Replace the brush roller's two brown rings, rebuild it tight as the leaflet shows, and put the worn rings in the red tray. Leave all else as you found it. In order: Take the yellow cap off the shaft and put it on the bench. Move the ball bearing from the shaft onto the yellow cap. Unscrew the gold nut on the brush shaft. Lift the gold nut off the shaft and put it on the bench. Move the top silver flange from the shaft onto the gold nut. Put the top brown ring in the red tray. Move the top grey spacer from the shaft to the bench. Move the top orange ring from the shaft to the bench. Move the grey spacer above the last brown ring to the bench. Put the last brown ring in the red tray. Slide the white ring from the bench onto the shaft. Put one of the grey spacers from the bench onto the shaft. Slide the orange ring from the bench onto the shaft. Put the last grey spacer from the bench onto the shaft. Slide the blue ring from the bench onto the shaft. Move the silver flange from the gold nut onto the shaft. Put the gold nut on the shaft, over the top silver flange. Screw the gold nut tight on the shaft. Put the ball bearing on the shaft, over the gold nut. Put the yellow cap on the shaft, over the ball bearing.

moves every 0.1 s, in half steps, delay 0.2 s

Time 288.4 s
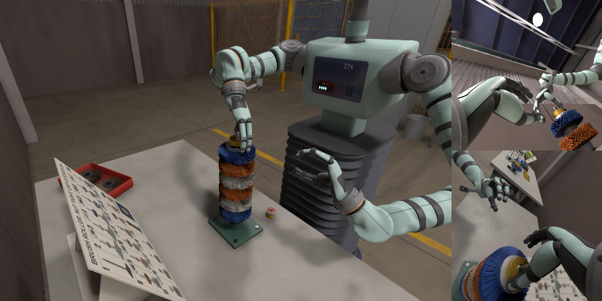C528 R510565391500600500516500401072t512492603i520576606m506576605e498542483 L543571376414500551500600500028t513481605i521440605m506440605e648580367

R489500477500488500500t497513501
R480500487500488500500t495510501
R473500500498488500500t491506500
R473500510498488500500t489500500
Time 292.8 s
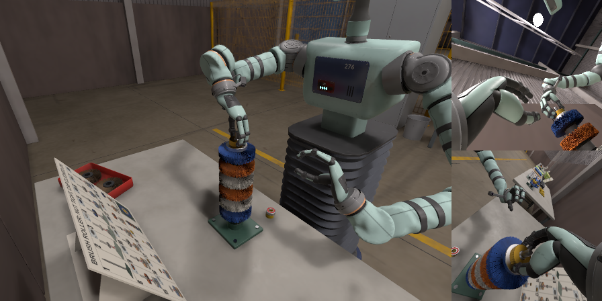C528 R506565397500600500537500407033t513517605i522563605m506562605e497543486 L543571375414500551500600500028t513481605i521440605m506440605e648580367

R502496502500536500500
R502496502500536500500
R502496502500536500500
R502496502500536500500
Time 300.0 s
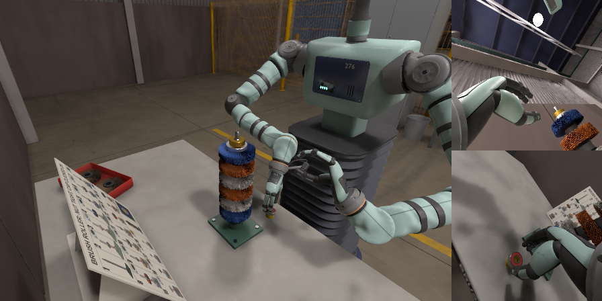C528 R537632409500600500446500416042t513512604i520566605m505567605e509570489 L543571375414500551500600500028t513481605i521440605m506440605e648580367

R502504502
hold
Rt500503500i500497500m500497500
Rt500505500i500495500m500495500
Rt500505500m500495500
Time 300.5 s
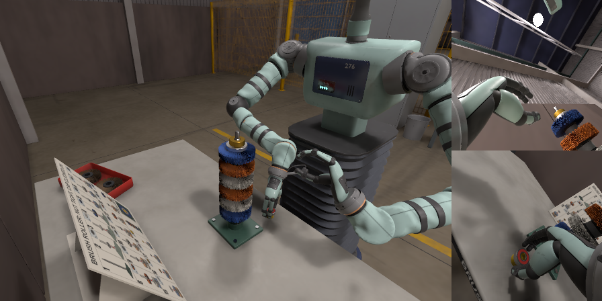C528 R537637409500600500446500416042t513512604i520566605m505567605e511573489 L543571375414500551500600500028t513481605i521440605m506440605e648580367

Rt500504500i500495500m500495500
Rt500504500i500495500m500495500
Rt500504500i500495500m500495500
Rt500504500i500495500m500495500
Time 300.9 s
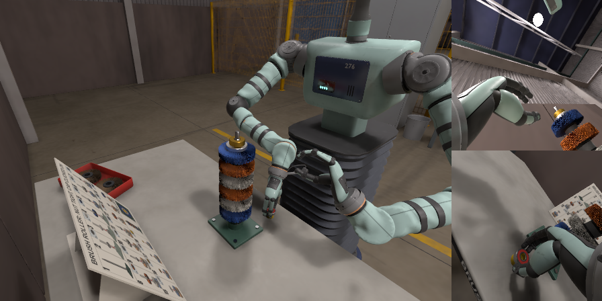C528 R537637409500600500446500416032t513517604i520561605m505561605e511573489 L543571375414500551500600500028t513481605i521440605m506440605e648580367

Rt500499500i500499500m500499500
Rt500509498i500496499m500496498
Rt501519495i499493498m500492496
Rt502525492i499489497m500489495
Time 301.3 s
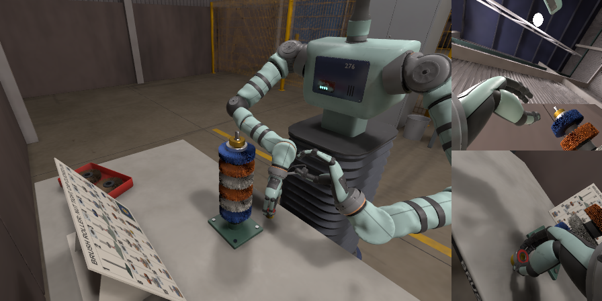C528 R537637409500600500446500416027t513518605i520557606m505557606e511573489 L543571375414500551500600500028t513481605i521440605m506440605e648580367

hold
Rt503524492i498488496m499488496
hold
hold
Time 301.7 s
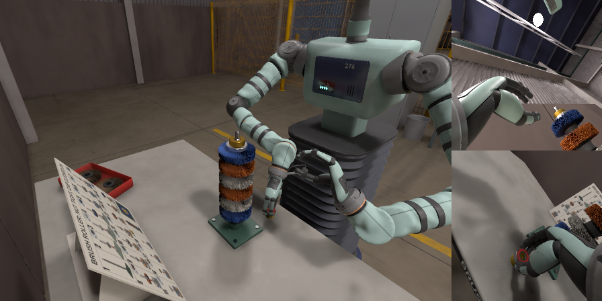C528 R537637409500600500446500416023t513521604i521557605m506557605e511573489 L543571375414500551500600500028t513481605i521440605m506440605e648580367

R500470502e488484497
R500438502e479472495
R502414500e477466495
R504394499e476458490
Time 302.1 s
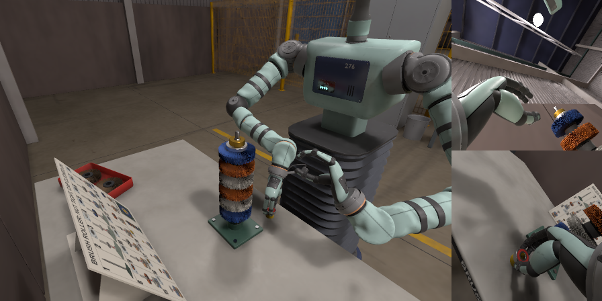C528 R537635409500600500446500416023t513521604i520556605m505556605e510571489 L543571375414500551500600500028t513481605i521440605m506440605e648580367

R504384499e477450485
R503382497e477444483
R499380496500500498500e478438479
R495378495e478432479
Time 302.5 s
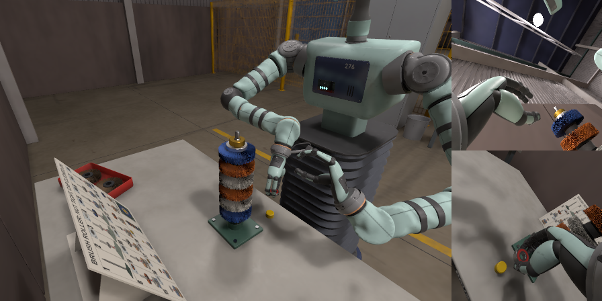C528 R538614408500600500446500416023t513521604i520556605m505556605e504563487 L543571375414500551500600500028t513481605i521440605m506440605e648580367

R489380493e480426479
R483380492
R477382491
R470384489
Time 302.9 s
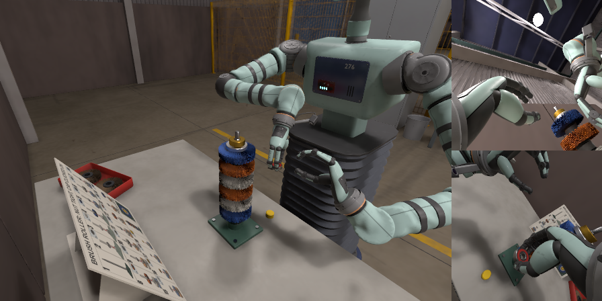C528 R537588407501600500446500416023t513521604i520556605m505556605e499548483 L543571375414500551500600500028t513481605i521440605m506440605e648580367

R458388486
R446396484
R431410480
R417428479e496480507
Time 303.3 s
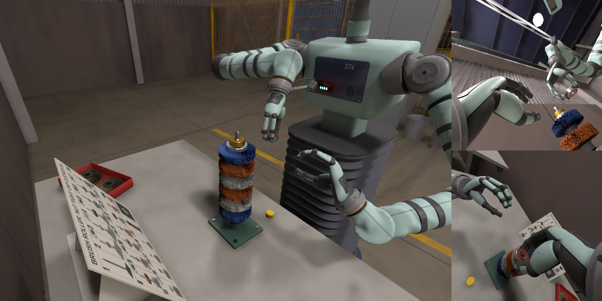C528 R530563404501600500446500416023t513521604i520556605m505556605e496531482 L543571375414500551500600500028t513481605i521440605m506440605e648580367

R417458479e499504504
R426490483
R451518491
R478534497
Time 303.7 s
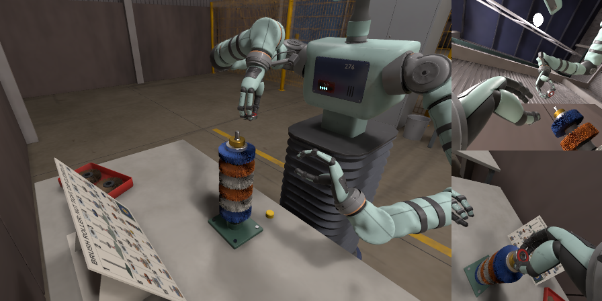C528 R513548399501600500446501416023t513521604i520556605m505556605e496525484 L543571375414500551500600500028t513481605i521440605m506440605e648580367

R496526501
hold
hold
Rt501523492i498487496m500490496
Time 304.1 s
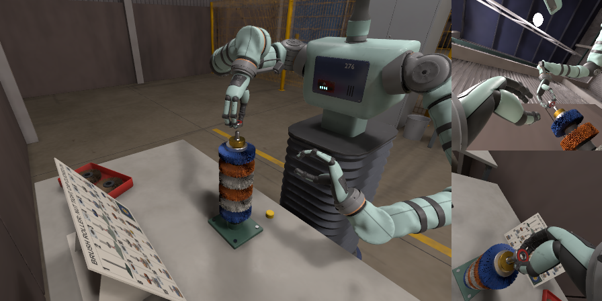C528 R506554397501600500446501416023t513521604i520556605m505556605e495530485 L543571375414500551500600500028t513481605i521440605m506440605e648580367

hold
hold
R500502502
R500506502
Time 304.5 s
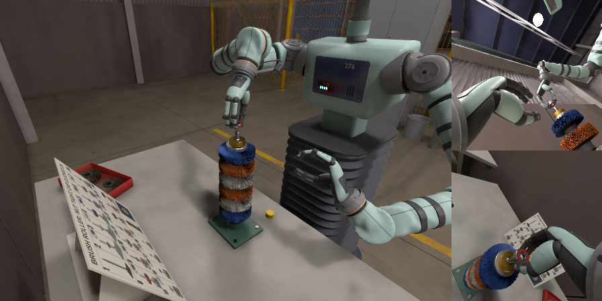C528 R506554397501600500446500416023t513521604i519556605m505556605e495530485 L543571375414500551500600500028t513481605i521440605m506440605e648580367

R502508502
R502510502
R502512502
R501512504500500502500
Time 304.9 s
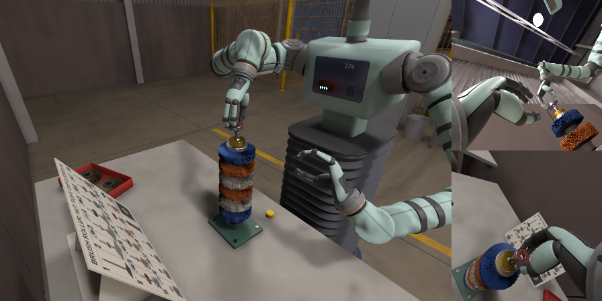C528 R506555397501600500446500416023t512521604i519556605m505556605e495531485 L543571375414500551500600500028t513481605i521440605m506440605e648580367

hold
hold
R497500503
R497498503
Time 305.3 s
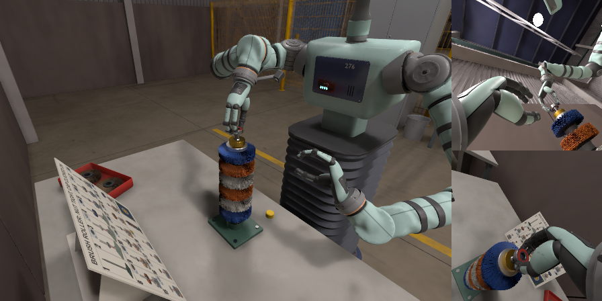C528 R506558397500600500446500416023t512521604i519556605m505556605e495533486 L544571375414500551500600500028t513481605i521440605m506440605e648580367

R499498504
R499504504
R497512503
R497516503
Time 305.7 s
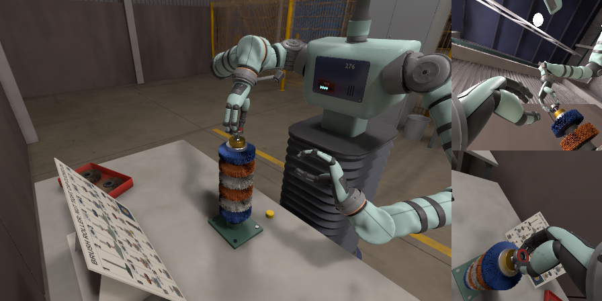C528 R506558397500600500446500416023t512521604i519556605m505556605e495533486 L544571375414500551500600500028t513481605i521440605m506440605e648580367

R499516504
hold
hold
hold
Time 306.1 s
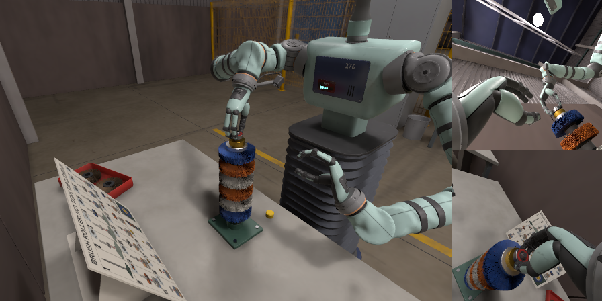C528 R506562397500600500446500416023t513521604i519556605m505556605e496535486 L544571375414500551500600500028t513481605i521440605m506440605e648580367

Rt501512497i499493498m500495498
R497498503t501500500i500499500m500499500
Rt500499500i500501500m500501500
Rt499499500i500502500m500502500
Rt499499500i500502500m500503500
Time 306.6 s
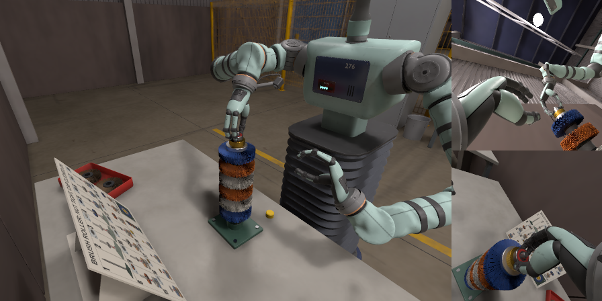C528 R506562397500600500446500416024t513519604i520557605m505556605e496535486 L543571375414500551500600500028t513481605i521440605m506440605e648580367

Rt499498500i500503500m500503500
Rt500495500i500506500m500506500
Rt500496500i500505500m500506500
hold
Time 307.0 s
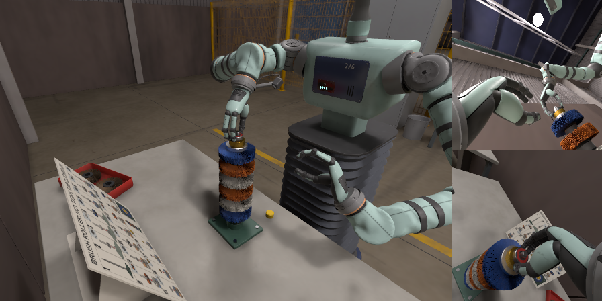C528 R506562397500600500446500416029t513517604i520560605m505559605e495535486 L543571375414500551500600500028t513481605i521440605m506440605e648580367

Rm501502500
hold
hold
R502470502
R503444503
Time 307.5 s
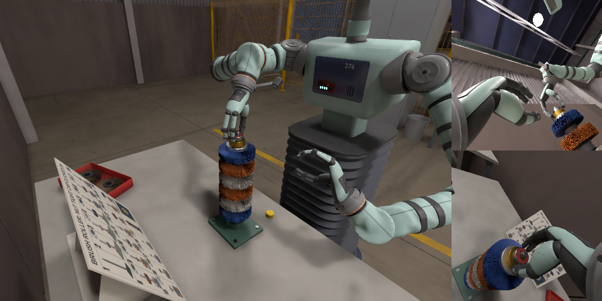C528 R506562397500600500446500416038t513514604i520564605m505565605e495535486 L543571375414500551500600500028t513481605i521440605m506440605e648580367

R516442504500496500500
R534454504498492500500
R559470509496486499500
R580490518496478499500
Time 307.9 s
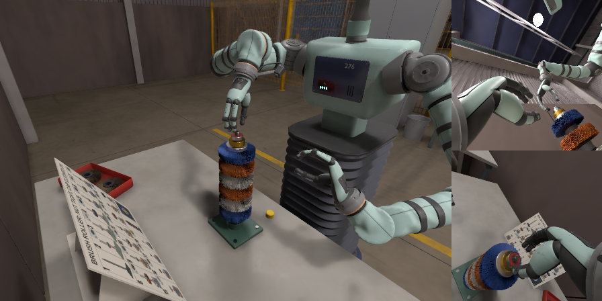C528 R507554397500600500447500415038t513514604i520564605m506565605e495530485 L543571375414500551500600500028t513481605i521440605m506440605e648580367

R584526527496474501500
R576562534496472499500e499562512
R560588534498476500500e502580519
R544602531500482500500e507584522
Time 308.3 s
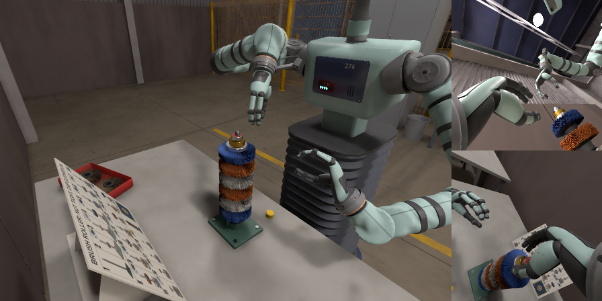C528 R520551399500600497458497409038t513514604i520564605m506565605e495530485 L543571375414500551500600500028t513481605i521440605m506440605e648580367

R533610528502486498500e513584525
R525614524502490498500
R520614519502494500500
R515616516502496500500
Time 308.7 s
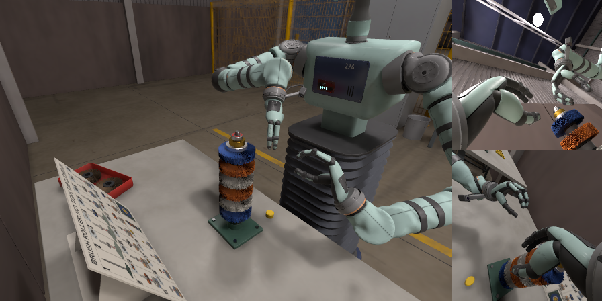C528 R533575406500600496474496404038t513514604i520564605m506565605e497548490 L543571375414500551500600500028t513481605i521440605m506440605e648580367

R508616512504498499500
R506616510502498498500
R505616505502498500500
R502612502
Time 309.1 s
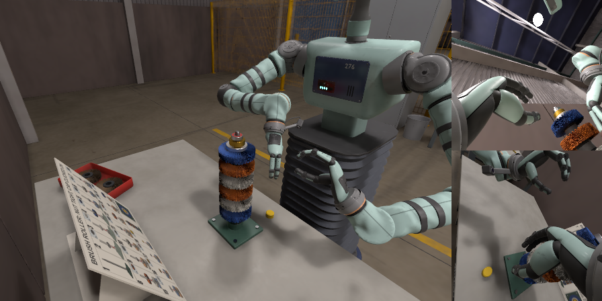C528 R536601409500600499477499403039t513514604i520564605m506565605e502564495 L543571375414500551500600500028t513481605i521440605m506440605e648580367

R500594502
R500570502
R500536502
R500508502
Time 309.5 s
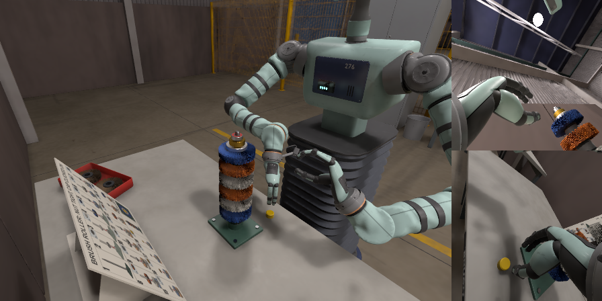C528 R537625409500600500478500402039t513514604i520564605m506565605e509575499 L543571375414500551500600500028t513481605i521440605m506440605e648580367

hold
hold
hold
R502518502
R503538505
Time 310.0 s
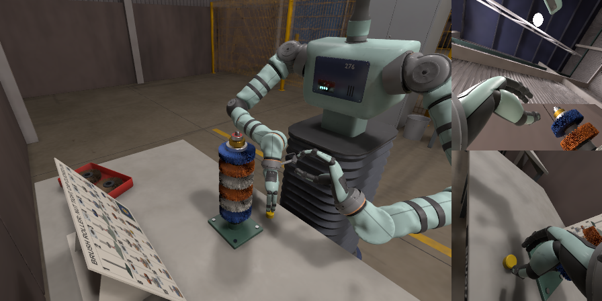C528 R536630409500600500478500402039t513514604i520564605m506565605e511578499 L543571375414500551500600500028t513481605i521440605m506440605e648580367

R501542504e511510498
R500536502
R500520502
hold
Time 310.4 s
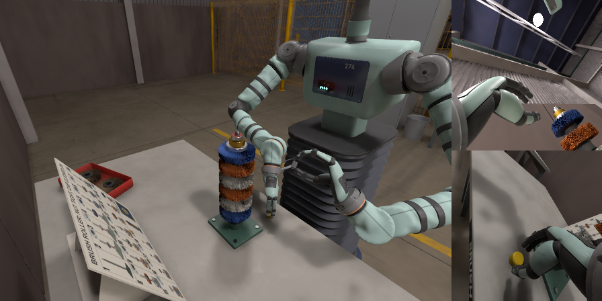C528 R537637409500600500478500402039t513514604i520564605m506565605e513580500 L543571375414500551500600500028t513481605i521440605m506440605e648580367

hold
Rt500503500i500497500m500497500
Rt500505500i500495500m500495500
Rt500505500i500495500m500495500
Rt500505500i500495500m500495500
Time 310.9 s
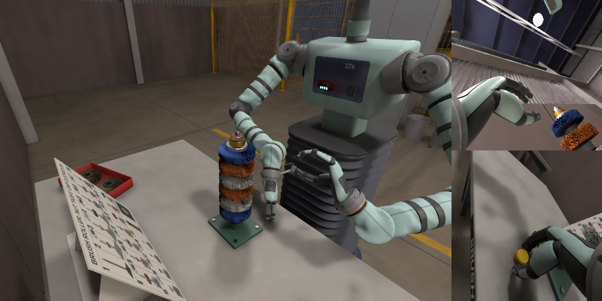C528 R537640409500600500478500402037t513514604i520564605m506564605e513580499 L543571375414500551500600500028t513481605i521440605m506440605e648580367

Rt500504500i500495500m500495500
Rt500504500i500495500m500495500
Rt500501500i500495500m500495500
Rt500504499i500498499m500498499
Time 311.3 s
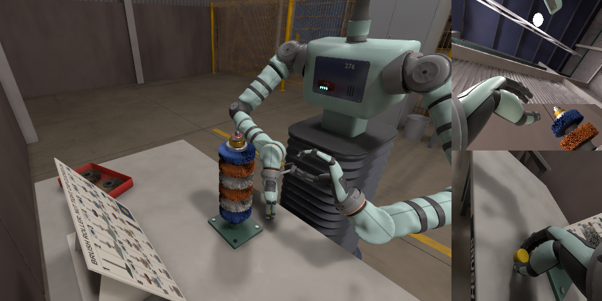C528 R537640409500600500478500402027t513519604i520558605m506558605e513580499 L543571375414500551500600500028t513481605i521440605m506440605e648580367

Rt501514496i499495498m499495497
Rt502524493i499491497m499492496
Rt502524492i499489497m499490496
Rt502523492m500489496
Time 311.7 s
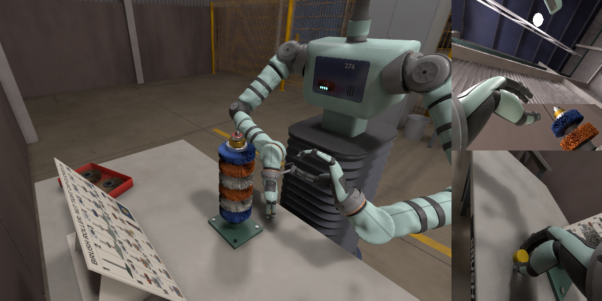C528 R537640409500600500478500402023t513520605i520555605m506555605e513580499 L543571375414500551500600500028t513481605i521440605m506440605e648580367

Ri498488496m500488495
hold
hold
R502468502t501518494i498490497m500490496
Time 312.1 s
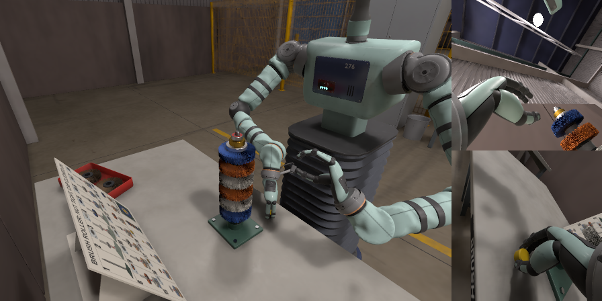C528 R537640409500600500478500402019t513523604i521555605m505556605e513580499 L543571375414500551500600500028t513481605i521440605m506440605e648580367

R502434500t501515496i498492498m500491497
R501408496500502500500t501516495i499491498
R502390492498504500500t501519494i499490497m499490496e471462481
R502380490498506498500t501522493i498489497m499489496e471456475
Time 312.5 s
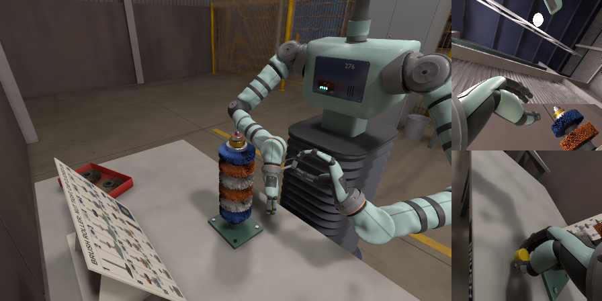C528 R537634409500600500478500402020t513523604i520555605m506556605e512579500 L543571375414500551500600500028t513481605i521440605m506440605e648580367

R502376490500508498500t502522492i498488496m499488495e474452470
R502374490500510500500e477448464
R498374489498512500500e478442460
R494374490498512498500
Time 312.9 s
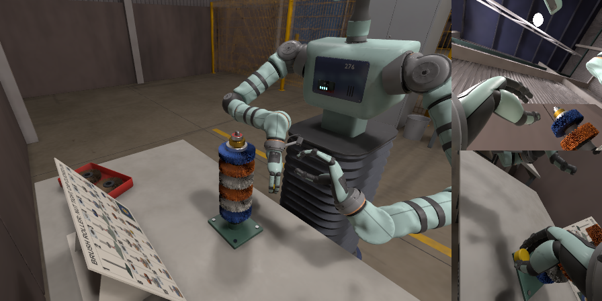C528 R537609407501600499474499404019t513523604i520554605m505556605e506570495 L543571375414500551500600500028t513481605i521440605m506440605e648580367

R490376492500514498500
R483376492500516500500
R475376492502516500500
R465380492502518500500
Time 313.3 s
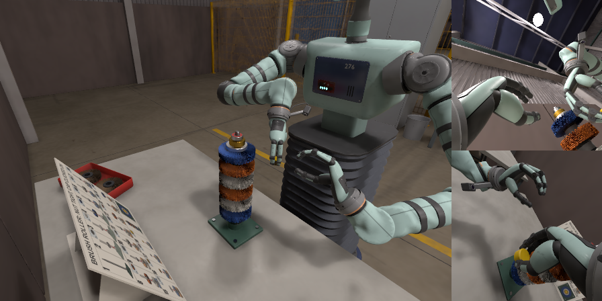C528 R536582405502600498465498406019t513523604i521554605m505556605e501556487 L543571375414500551500600500028t513481605i521440605m506440605e648580367

R451388489502518500500t500518494i498490497m500489496
R432404485502516502500t500514496i498492497m501491497
R416424483502514502500
R412460482502510502500t500515496e500490500
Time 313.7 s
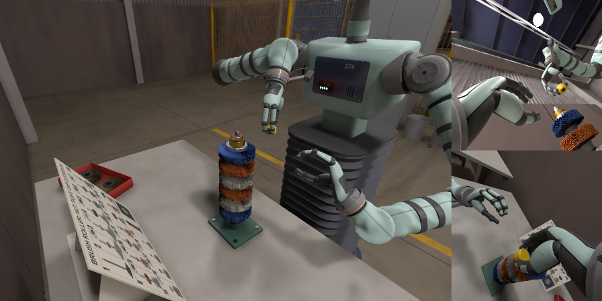C528 R528557402501600499453499412019t513523604i520554605m505555605e497535482 L543571375414500551500600500028t513481605i521440605m506440605e648580367

R420494482t501518494i499491497
R447522488t501521493i498490497m499490496
R474538496t502523492i498489497m499489496
R492528500t501520493i498491497m499490496
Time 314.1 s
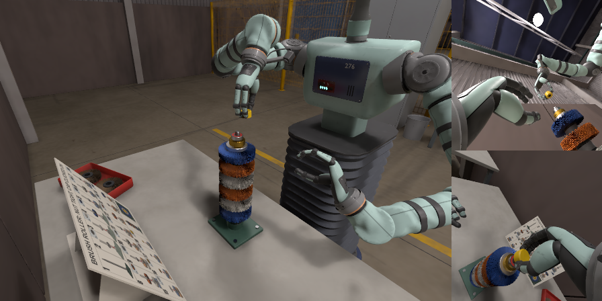C528 R510547397501600500447501415020t512522604i520554605m506555605e497531482 L543571375414500551500600500028t513481605i521440605m506440605e648580367

Rt501515496i499493498m500492497
hold
Ri499492498
hold
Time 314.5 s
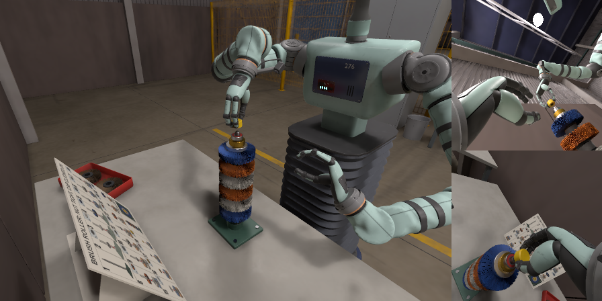C528 R506553396500600500446500416019t512523604i520554605m505555605e497535483 L543571375414500551500600500028t513481605i521440605m506440605e648580367

hold
R502502502
R503506503
R503510503
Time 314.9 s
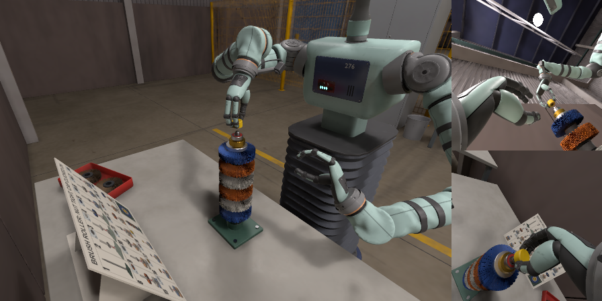C528 R506553396500600500446500416020t512522604i520554605m506555605e497535483 L543571375414500551500600500028t513481605i521440605m506440605e648580367

R502512502
R502512502
R501510504
R501506504
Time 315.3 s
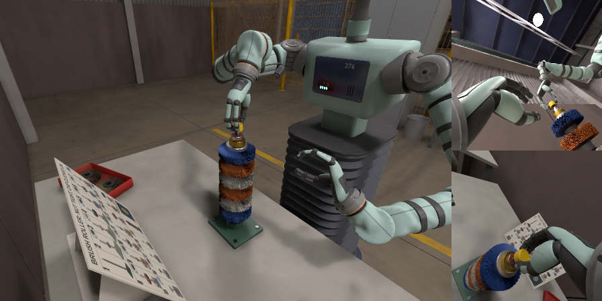C528 R506556396500600500446500416020t512522604i520554605m506555605e497537483 L543571375414500551500600500028t513481605i521440605m506440605e648580367

hold
Rt502516495
hold
hold
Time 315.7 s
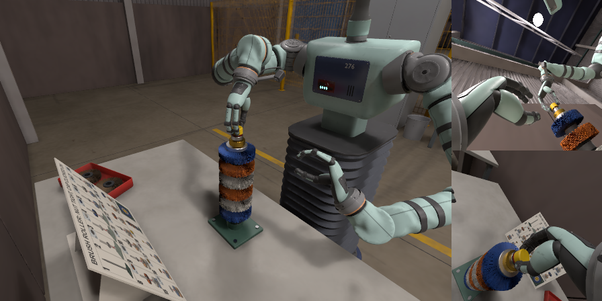C528 R506558396500600500446500416020t512522604i520554605m506555605e497538484 L543571375414500551500600500028t513481605i521440605m506440605e648580367

hold
hold
hold
hold
R501504504
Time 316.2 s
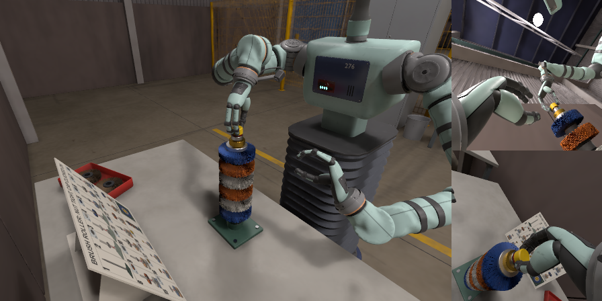C528 R507558396500600500446500416020t513522604i520554605m506555605e497538484 L543571375414500551500600500028t513481605i521440605m506440605e648580367

R501514504
R501518504
R501520504t502517495m499491497
Rt502518494i498490496m499489496
